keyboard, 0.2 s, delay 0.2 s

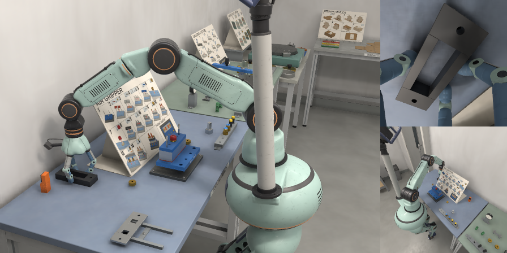R -369 750 1244, 1 100 -1, 34 0 94, 48, tips 0 -44 147, 19 16 144, -22 16 144. Base. Camera 768, 1 41 91, 100 -3 0

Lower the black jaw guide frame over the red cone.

> d9 r17 s3 x15 index 1 -1 0 middle -1 -1 -1
